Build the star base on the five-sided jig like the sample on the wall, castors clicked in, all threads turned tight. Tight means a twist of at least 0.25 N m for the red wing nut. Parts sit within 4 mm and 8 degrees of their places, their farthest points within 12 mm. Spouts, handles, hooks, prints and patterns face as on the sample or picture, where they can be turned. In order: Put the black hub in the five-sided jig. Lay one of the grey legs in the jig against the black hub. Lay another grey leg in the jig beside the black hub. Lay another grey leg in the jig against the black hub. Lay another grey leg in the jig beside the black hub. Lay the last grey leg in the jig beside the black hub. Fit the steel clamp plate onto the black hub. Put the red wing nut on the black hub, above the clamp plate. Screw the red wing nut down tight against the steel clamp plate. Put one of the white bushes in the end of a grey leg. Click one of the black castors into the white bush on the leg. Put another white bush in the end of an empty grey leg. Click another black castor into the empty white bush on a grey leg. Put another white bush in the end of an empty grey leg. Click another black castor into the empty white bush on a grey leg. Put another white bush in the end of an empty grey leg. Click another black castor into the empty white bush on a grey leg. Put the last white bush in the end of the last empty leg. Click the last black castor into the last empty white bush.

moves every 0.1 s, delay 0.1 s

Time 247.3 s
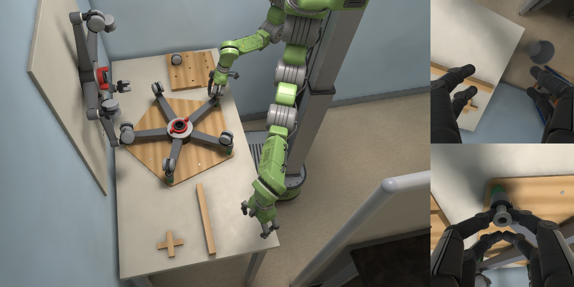C556 R502797525473596489520495402010t518487646i518513646m482506644r482494644e573751585 L540768353500600500556500417078t518547646i518453647m482453646r482547647e559722426

R501502501t500499500i500499500m500499500r500501500
R501501501i500501500m500501500r500499500
Rt500498500i500501500m500502500r500498500
Rt500497500i500502500m500502500r500498500
R500499501i500502500m500503500r500497500
R501491501t500489501i500508500m500512501r500488501
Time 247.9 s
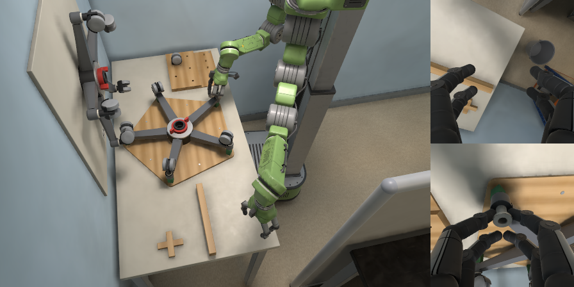C556 R502798525473596489520495402015t518485645i518515646m482509644r482492644e573751585 L540768353500600500556500417078t518547646i518453647m482453646r482547647e559722426

R499482502t500483501i500514500m500518502r500481502
R490477507t500482501i500518500m500522502r500477502
R479478515t500486500i500516500m500519501r500480501
R467485523501500500500t500493500
R460494529m500507500
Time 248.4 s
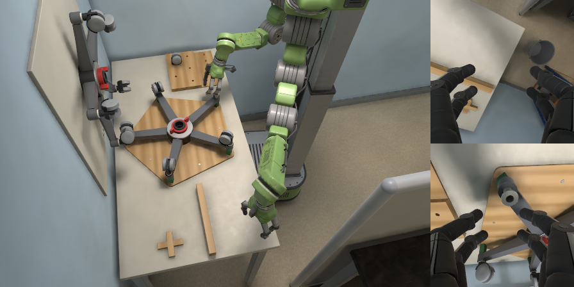C556 R496789529473596489520495402056t518463647i518535647m482533646r482466647e571750583 L540768353500600500556500417078t518547646i518453647m482453646r482547647e559722426

R457500534501501499500
R458502537502501499500
R460503539
R463504542
R466504544501500500500
